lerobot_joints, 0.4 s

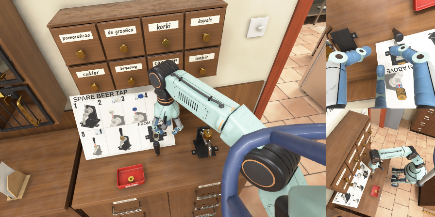R joints -24 23 50 -5 96 -11, 515 204 180, 0 0 -100, 83 57 0, 41, tips 0 -29 147, 25 14 147, -25 14 146. Torso joints 109. Base. Camera 65 345 746, 69 -20 -69, -33 -94 -6
{"j1.pos": -24.0, "j2.pos": 23.2, "j3.pos": 49.7, "j4.pos": -5.1, "j5.pos": 95.8, "j6.pos": -11.4, "grip.pos": 29, "thumb_x.pos": 0.0, "thumb_y.pos": -28.6, "thumb_z.pos": 146.7, "index_x.pos": 25.0, "index_y.pos": 13.9, "index_z.pos": 146.6, "middle_x.pos": -24.8, "middle_y.pos": 14.5, "middle_z.pos": 146.2, "t1.pos": 108.9, "forward.pos": 0.0, "left.pos": 0.0, "turn_left.pos": 0.0}

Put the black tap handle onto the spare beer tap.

{"j1.pos": -27.8, "j2.pos": 30.1, "j3.pos": 45.0, "j4.pos": -5.7, "j5.pos": 94.1, "j6.pos": -47.5, "grip.pos": 29, "thumb_x.pos": 0.0, "thumb_y.pos": -28.5, "thumb_z.pos": 146.7, "index_x.pos": 24.8, "index_y.pos": 13.4, "index_z.pos": 146.0, "middle_x.pos": -24.9, "middle_y.pos": 14.5, "middle_z.pos": 146.1, "t1.pos": 108.9, "forward.pos": 0.0, "left.pos": 0.0, "turn_left.pos": 0.0}
